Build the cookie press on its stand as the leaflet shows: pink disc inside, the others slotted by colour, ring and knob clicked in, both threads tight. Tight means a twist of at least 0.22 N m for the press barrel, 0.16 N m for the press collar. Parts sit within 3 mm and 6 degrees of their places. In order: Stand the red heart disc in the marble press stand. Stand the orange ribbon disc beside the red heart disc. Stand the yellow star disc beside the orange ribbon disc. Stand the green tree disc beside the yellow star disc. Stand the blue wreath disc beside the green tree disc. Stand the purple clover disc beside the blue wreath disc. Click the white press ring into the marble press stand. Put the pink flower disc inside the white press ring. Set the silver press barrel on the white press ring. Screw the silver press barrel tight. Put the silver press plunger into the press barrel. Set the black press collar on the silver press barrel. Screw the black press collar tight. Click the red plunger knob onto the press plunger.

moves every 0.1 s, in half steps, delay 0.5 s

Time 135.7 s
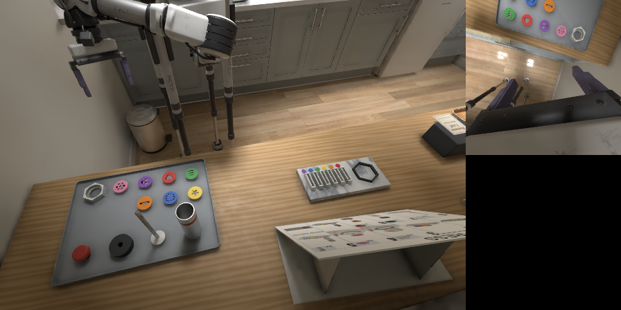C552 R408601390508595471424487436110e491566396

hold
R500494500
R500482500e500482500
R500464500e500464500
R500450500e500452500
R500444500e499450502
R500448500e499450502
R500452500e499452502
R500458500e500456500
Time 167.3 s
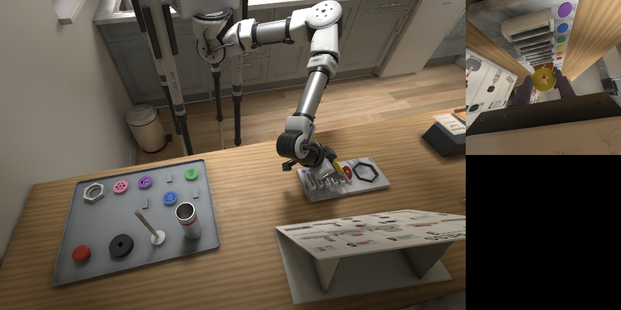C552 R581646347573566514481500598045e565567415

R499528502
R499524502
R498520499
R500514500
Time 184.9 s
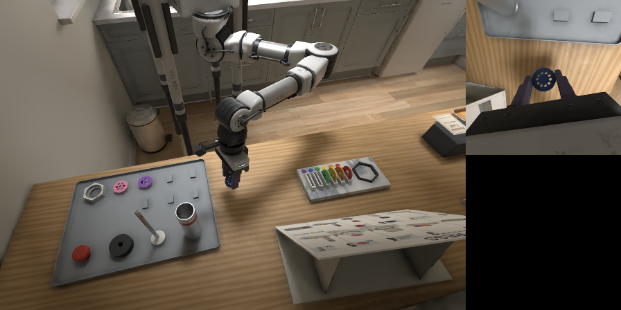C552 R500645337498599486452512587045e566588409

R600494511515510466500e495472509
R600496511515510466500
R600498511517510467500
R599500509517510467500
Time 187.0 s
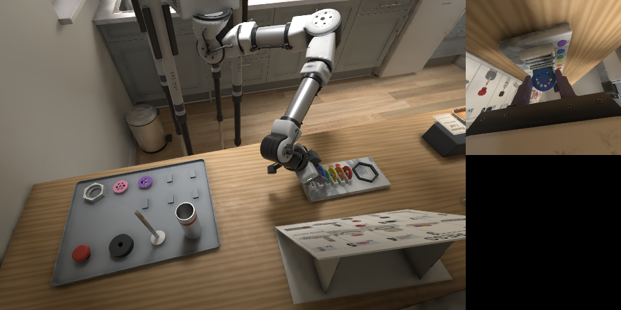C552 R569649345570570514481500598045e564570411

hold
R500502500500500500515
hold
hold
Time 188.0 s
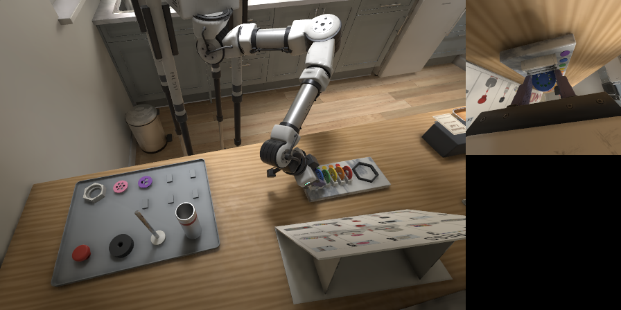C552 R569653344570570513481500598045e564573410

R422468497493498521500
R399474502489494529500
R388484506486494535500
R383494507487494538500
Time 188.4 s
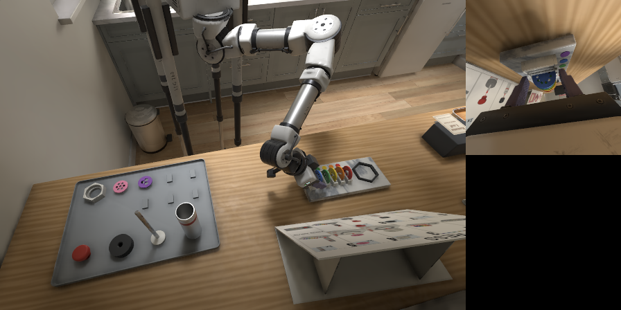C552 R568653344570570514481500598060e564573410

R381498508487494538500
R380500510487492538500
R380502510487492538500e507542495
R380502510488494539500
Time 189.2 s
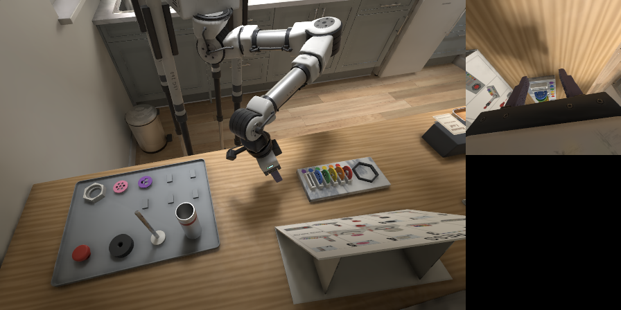C552 R529646346538593505474506596060e565575411

R380506507487492538500
R379506508487492538500
R379506508487494538500
R380508507487494538500e488570480
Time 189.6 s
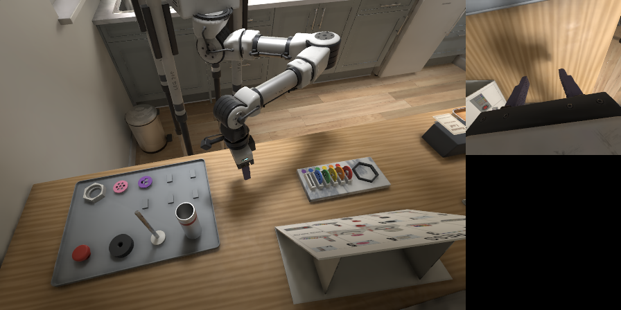C552 R505646348512599497468507594060e566584409

R381508505485494540500
R381510505485494540500
R382510504487494538500
R388514501486494535500
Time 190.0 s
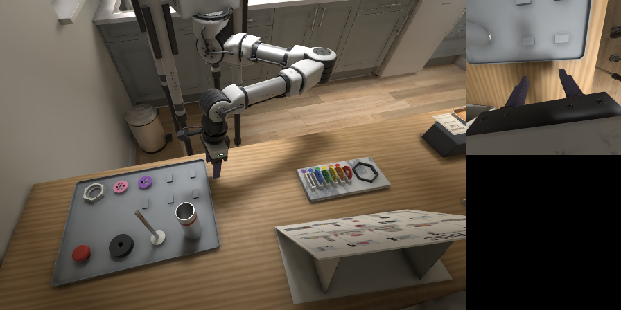C552 R480647349486598487461506592060e565593405

R400518498488494534500
R422518497490496528500
R446514497492498519500
R467510496495498512500
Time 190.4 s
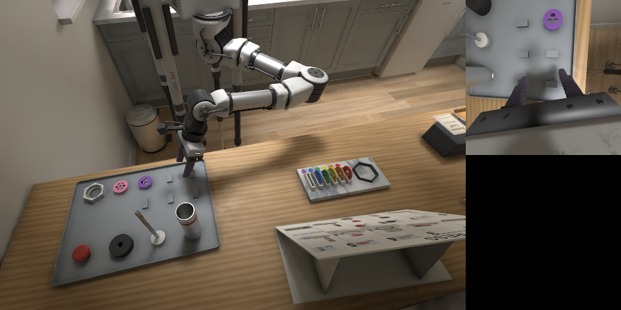C552 R455648351461589477456504590060e561607400

hold
hold
hold
hold
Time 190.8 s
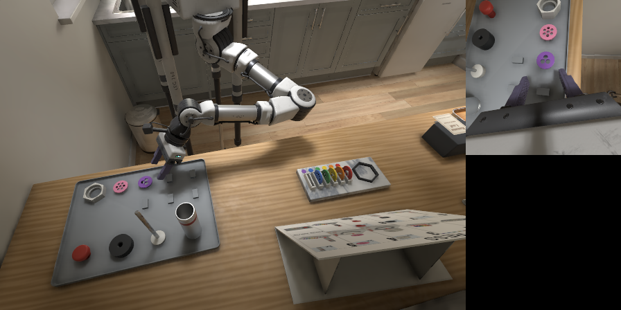C552 R435651351443576469452500588060e554622396

R492512494
R483524489
R474534484
R470536483
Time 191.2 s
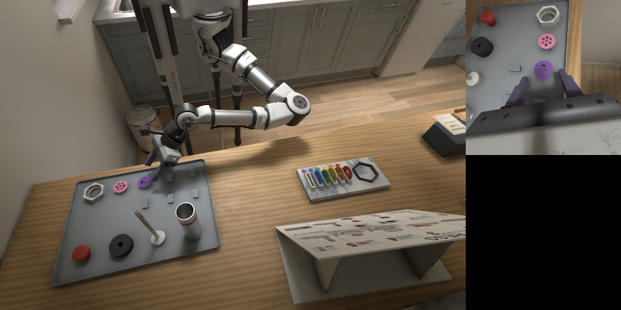C552 R431653350440572467451500587060e552626396

R473530485
R482522490500498500460
R491512495500500500460
R498504499500500500460
R501498498498500499460
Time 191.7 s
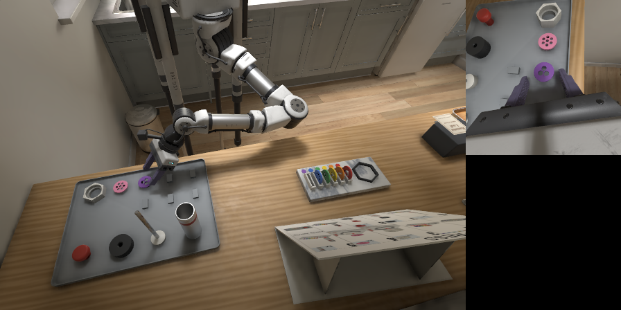C552 R428657348440572467451500587060e549628394

R500498500498500499490
R500500500500500500490
R500500500500500500490
hold
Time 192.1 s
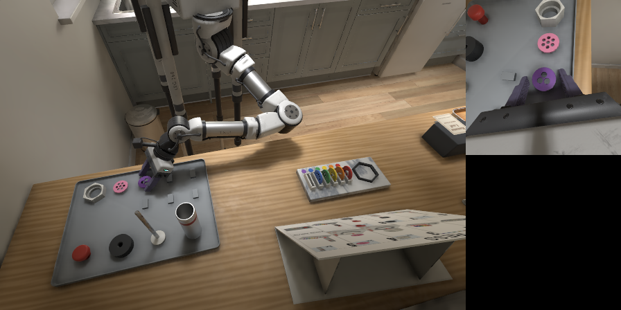C552 R424662346440572467451499587053e545631392

R500500500
hold
hold
hold
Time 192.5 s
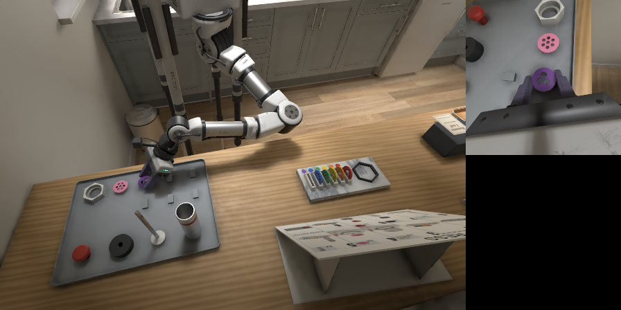C552 R424662346440573466451500587045e545631391

R504480501
R516460500502502494500
R547452500507504482500
R581454500510506472500
R605464499512506466500
R618472499515506463500
R621480499516506462500e538424523
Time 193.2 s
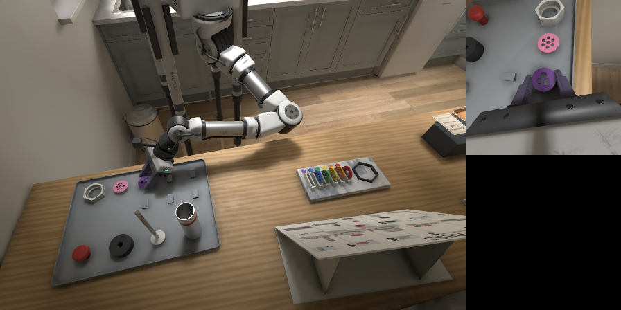C552 R424660346440573466451500587045e546631391

R623484498513506462500
R623486498513506462500
R626488498515506460500
R626488498516506462500
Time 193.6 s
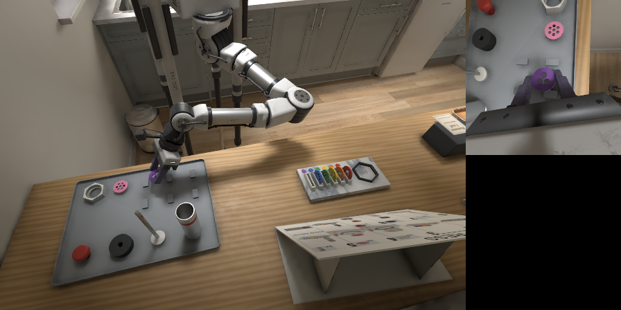C552 R439651346452583472454503589045e552615390

R628490497515506460500
R628490497513506462500
R628492497513506462500e509456523
R626492498513506462500
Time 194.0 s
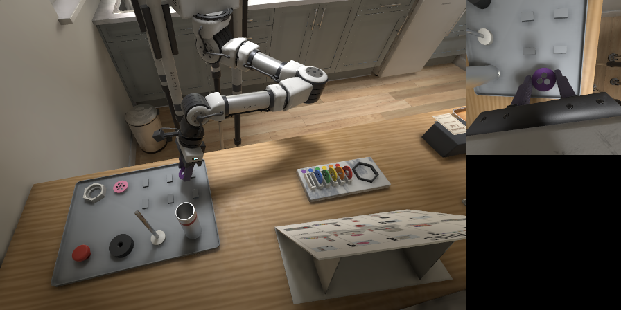C552 R464647346475595483460506591045e559600396

R626492498515506460500
R628492497515506460500
R628494497513506462500
R628496497513506462500
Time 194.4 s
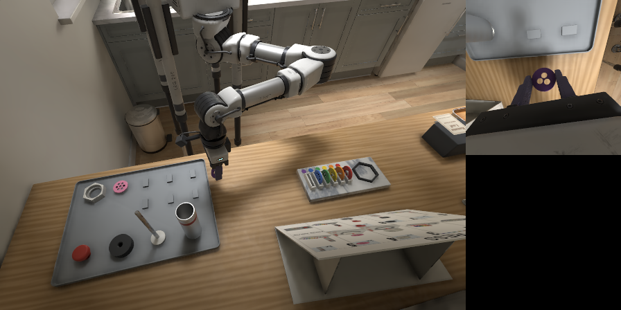C552 R489645345501600493465507594045e563587402

R628498497513506462500
R626500495513506462500
R623504496513506462500
R611510498511506465500e497492500
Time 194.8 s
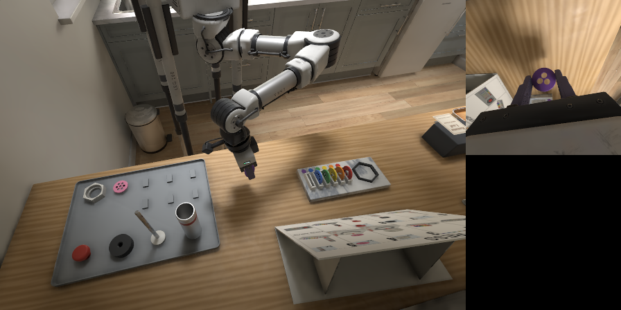C552 R515643344527596502471506596045e564578406

R593516497510506469500
R567520498508504478500
R542516496506502484500
R520510498502502491500
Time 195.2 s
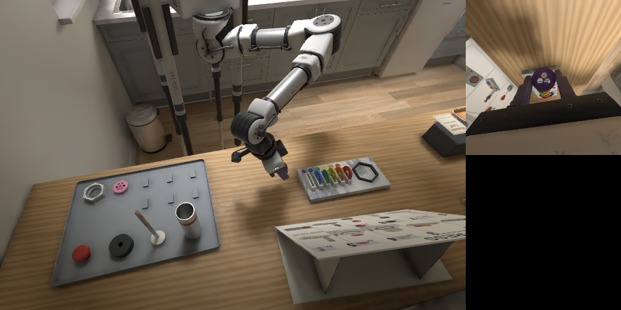C552 R541643344551585509477503597045e564571409

hold
R502502501
hold
hold
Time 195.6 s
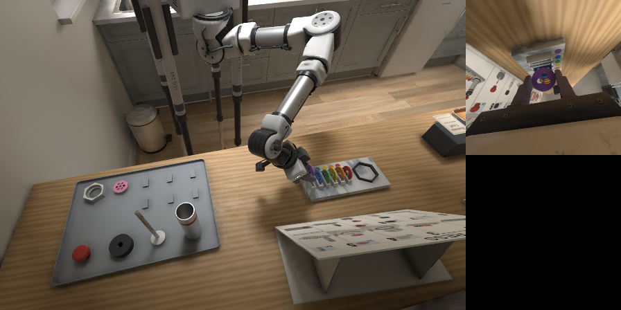C552 R560645343568572513480500598045e563570408

hold
R500510500
R500522500
R501528498
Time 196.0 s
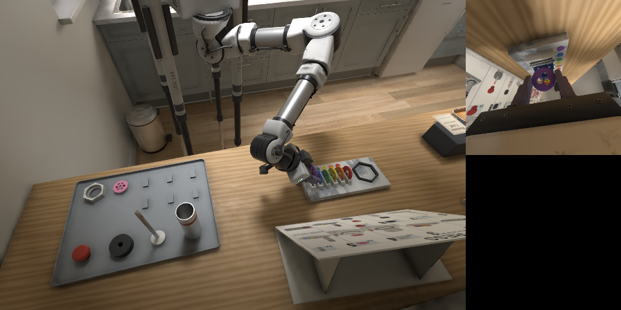C552 R563647343571569513481500598045e563571408

R501524498
R502518501
R502514501
hold
hold
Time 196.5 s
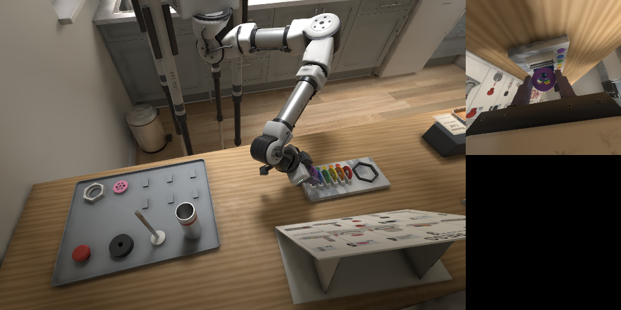C552 R563649343571569513481500598045e563572407

R502502501
hold
R502502501500500500515
hold
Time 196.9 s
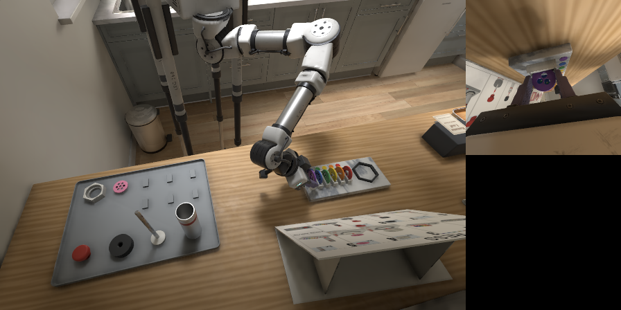C552 R563653343571569513481500598045e563574406

hold
hold
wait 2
R497498497
R485486496
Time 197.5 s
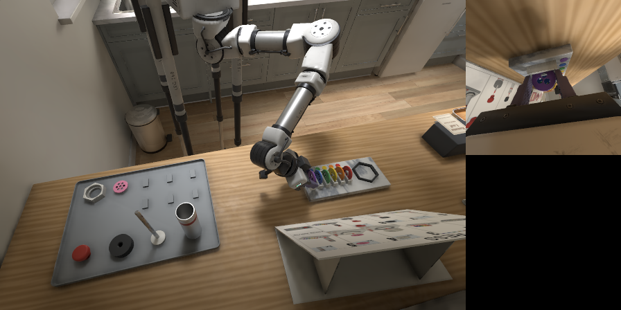C552 R563653343571569513481500598054e563574406

R468474494499500502500
R439468496495496509500
R412470497490494518500
R393478497488492524500e490490487
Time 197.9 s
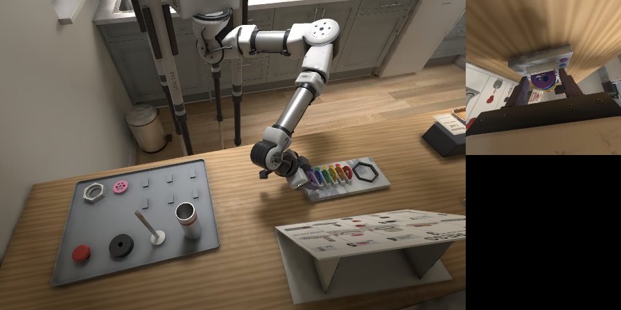C552 R563654343571569513481500598060e563574406

R386488499487492528503
R382494501486492530500
R382496504486492530505e486490483
R381498503486492530500e484484482
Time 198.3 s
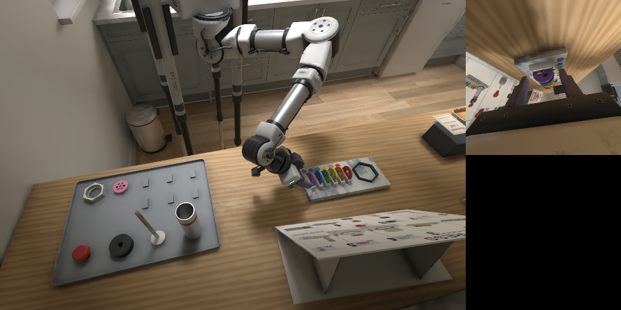C552 R554649342568573513480502598060e562573405

R381498503486490530503
R380502504486490530500
R381502503486492530500
R379502501486492530500
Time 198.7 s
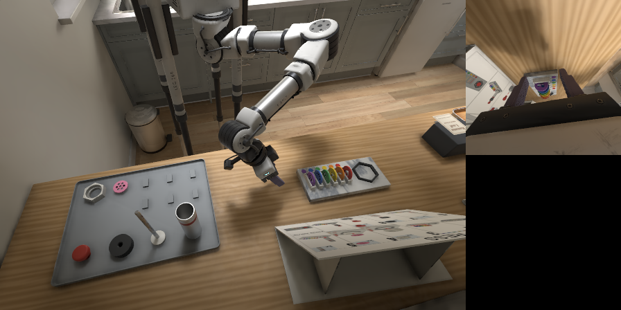C552 R531646342552585508474507596065e560572402

R379500501486492530504
R382502501486492530500
R382502501486492530500
R382502501486492530500
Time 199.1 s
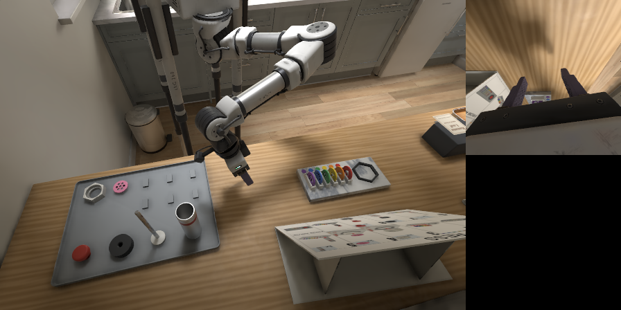C552 R506645343533594502466510593068e557572398

R379502501486492530504e472536461
R381502500486492530500e472540461
R381502500484492531500
R382502501484492531500
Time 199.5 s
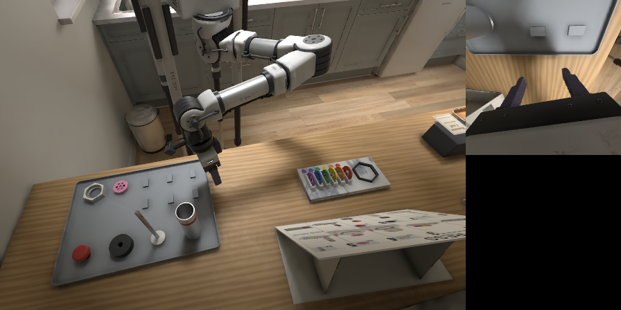C552 R481646344513599493458512590072e554577391

R382504501486492530500
R382504498486492530500
R382504498486492530500
R383504497484492528500
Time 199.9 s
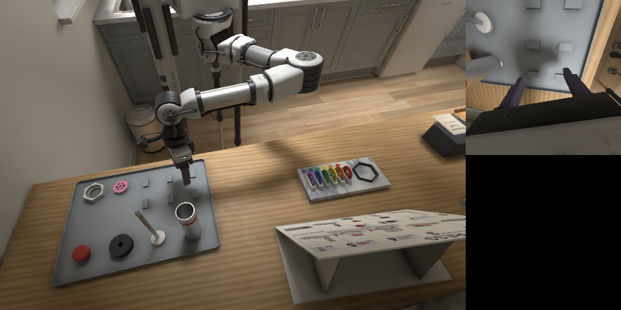C552 R457646344493598483450511586076e548584383

R383506497484492528500
R383508494483492530500
R387510492484492531500
R400512489485492527500
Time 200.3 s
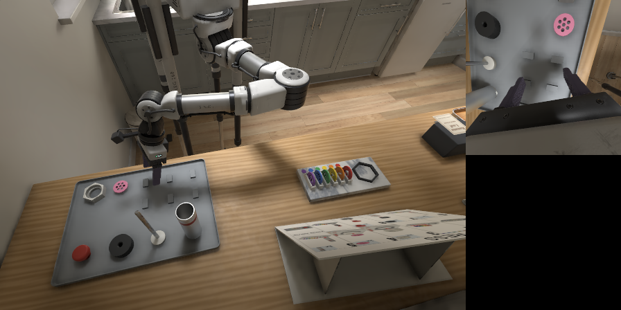C552 R432647344474593473443508582076e539590374

R415514489488492524500
R436514489490494518500
R458512491493496512500
R482506493
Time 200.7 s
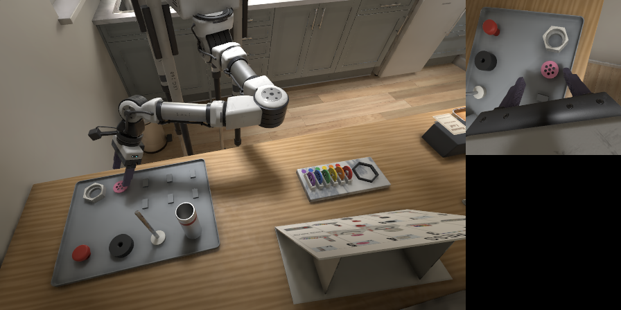C552 R408648343458582461437505578076e525599366

R494502498
hold
hold
R495512493
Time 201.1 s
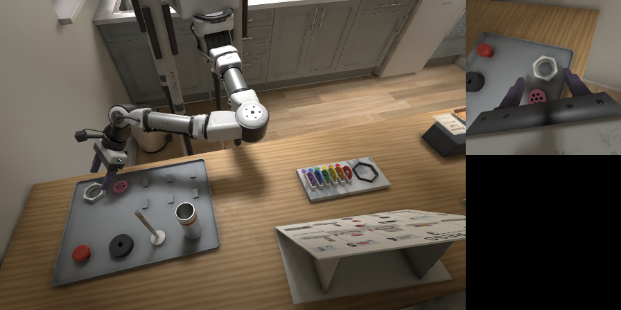C552 R392650341448572454433500574076e513609362

R489524485500498500500
R481536479
R477536478
R478530482
R487520487500500500460
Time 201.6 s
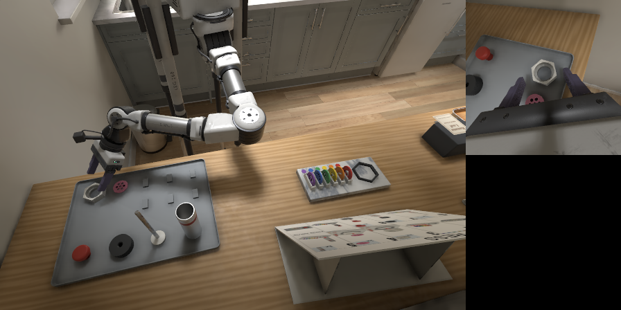C552 R390651341448571453433500574076e511611362

R492510494500500500460
R497502497500500500460
R500500500500500500460
R501498498500500500460
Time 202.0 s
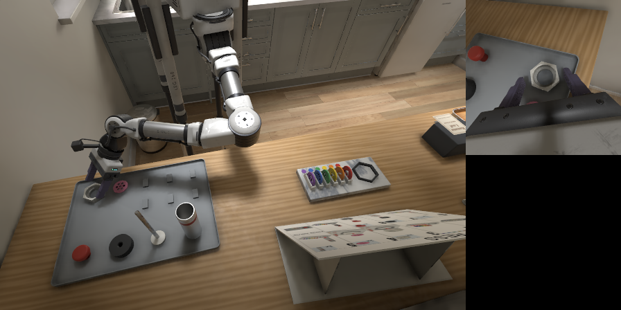C552 R387657337448571452432500573076e508614362

R500500500500500500490
R500500500500500500490
R500500500500500500490
hold
